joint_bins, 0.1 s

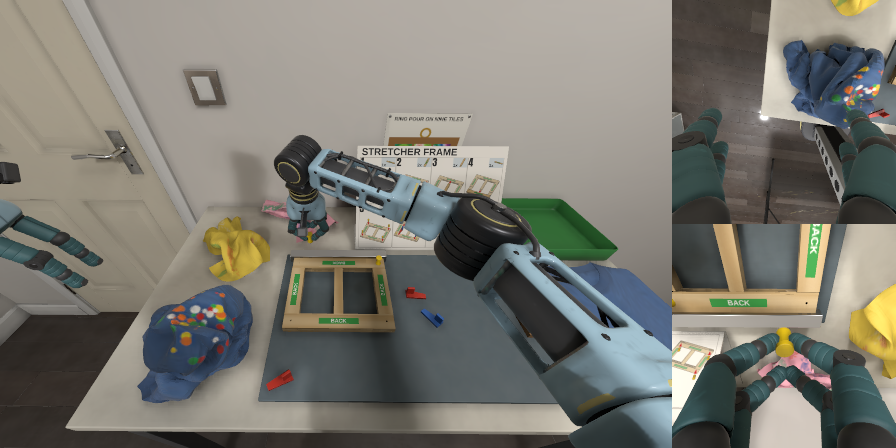R joints 85 7 -78 64 68 -92 -27, 589 -11 938, 23 -4 -97, 14 99 0, 5, tips 18 -10 130, 19 11 131, -19 7 130, -19 -4 131. L joints 118 77 -91 107 -76 113 -57, 399 373 1082, 0 0 -100, 0 -100 0, 112, tips 19 66 131, 19 -66 131, -19 -66 131, -19 66 131. Torso joints 649. Base. Camera 137 -10 1357, 74 -11 -66, -14 -99 0

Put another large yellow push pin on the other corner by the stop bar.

124 121 126 118 125 134 126 0 128 128 128 128 128 128 128 128 128 128 128 128 128 128 128 128 128 128 128 255 128 128 128 128 128 128 128 128 128 128 128 128 128 128 128 128
